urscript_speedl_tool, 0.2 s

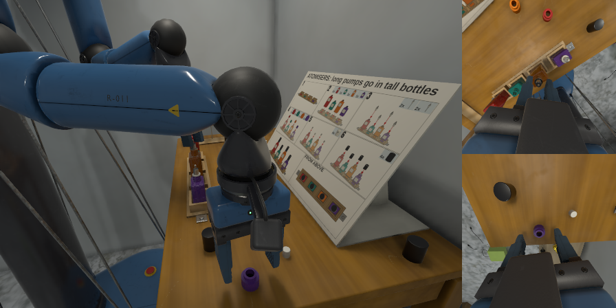R 12 269 228, 0 100 0, 95 0 30, 61. L -103 176 507, 13 99 -9, -58 0 -81, 27. Base. Camera 315, -2 40 92, 100 5 0

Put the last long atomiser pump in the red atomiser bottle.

speedl(in_tool([0.000, 0.000, 0.000, 0.00, 0.00, 0.00]), a=5) # right
rq_move(90) # right
speedl(in_tool([-0.012, -0.044, -0.108, 0.02, 0.00, -0.11]), a=5) # left
rq_move(183) # left
set_base([0.000, 0.000, 0.00])
